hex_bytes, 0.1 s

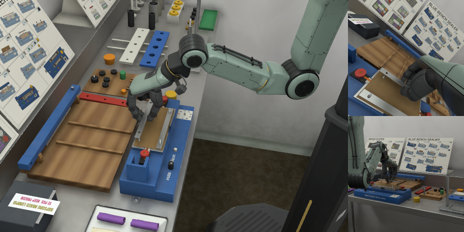R -55 744 875, -1 100 0, -98 -1 19, 11, tips 20 41 148, 31 70 150, 8 70 150, -14 51 67. Base. Camera 855, 3 65 76, 100 -4 0

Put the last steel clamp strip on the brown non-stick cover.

8027FF80E800800800FFF800800800800800800800800800800800800800800800
